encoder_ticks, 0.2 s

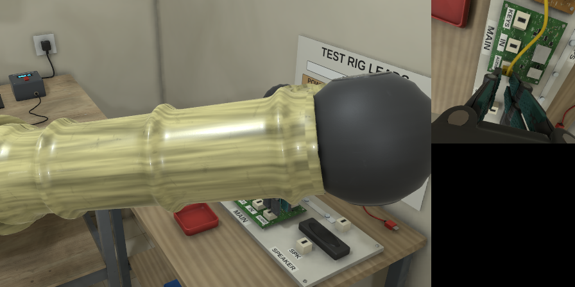R joints 162 75 2 115 96 70 -25, 565 -559 78, -1 -1 -100, 78 -62 0, 17. Torso joints 669. Base. Camera -208 -727 645, 82 33 -47, 37 -93 -1
3895,2903,2069,3355,3145,2844,1763,17,669,0,0,2048

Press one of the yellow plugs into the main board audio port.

3895,2903,2070,3355,3145,2844,1763,8,669,0,0,2048
